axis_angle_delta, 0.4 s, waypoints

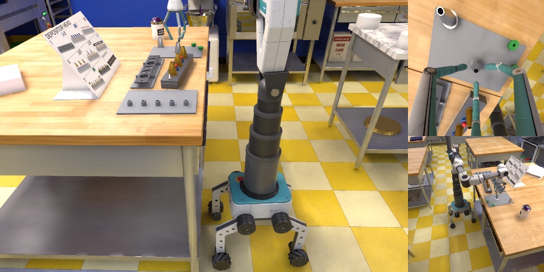R 398 -588 986, 0 1 -100, -97 23 0, 52, tips 0 -32 200, 28 16 200, -28 17 200. Base. Camera 306 1061 1438, -2 -83 -56, -100 4 -2

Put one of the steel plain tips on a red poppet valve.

position: 0.0 0.0 -6.0; rotation: -0.84 -0.51 -0.18 0.2; gripper: 5.2; thumb: 0.0 0.0 0.0; index: 0.0 0.0 0.0; middle: 0.0 0.0 0.0
base: 0.0 0.0 0.0
